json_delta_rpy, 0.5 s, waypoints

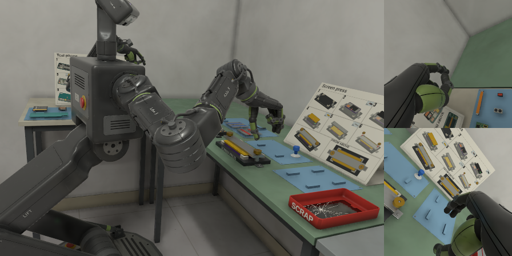R 362 -425 150, 20 -15 -97, 97 -9 22, 59, tips 15 10 124, 24 84 126, 7 83 125, -10 40 66, -21 39 60. L 325 468 231, 31 15 -94, -85 -39 -34, 0, tips 33 -78 94, 29 -110 121, 5 -40 64, -10 -37 59, -22 -38 55. Base. Camera -331 -1019 403, 55 78 -28, 83 -55 8

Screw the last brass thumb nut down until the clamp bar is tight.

{"right": {"position": {"x": -8.9, "y": -13.3, "z": 7.4}, "rotation": {"roll": -1.4, "pitch": -1.1, "yaw": 0.1}, "grip": 0.62, "thumb": {"thumb_x": 0.1, "thumb_y": -0.1, "thumb_z": 0.0}, "index": {"index_x": 0.0, "index_y": 0.2, "index_z": 0.0}, "middle": {"middle_x": 0.0, "middle_y": 0.1, "middle_z": 0.0}, "ring": {"ring_x": -0.1, "ring_y": 0.0, "ring_z": -0.2}, "little": {"little_x": 0.2, "little_y": 0.0, "little_z": 0.0}}, "left": {"position": {"x": 0.4, "y": 0.0, "z": 0.1}, "thumb": {"thumb_x": 0.3, "thumb_y": 0.2, "thumb_z": 0.6}, "index": {"index_x": 0.0, "index_y": 0.2, "index_z": -0.3}, "middle": {"middle_x": 0.0, "middle_y": 0.1, "middle_z": 0.0}, "ring": {"ring_x": 0.0, "ring_y": 0.0, "ring_z": -0.1}, "little": {"little_x": 0.2, "little_y": -0.1, "little_z": 0.0}}}
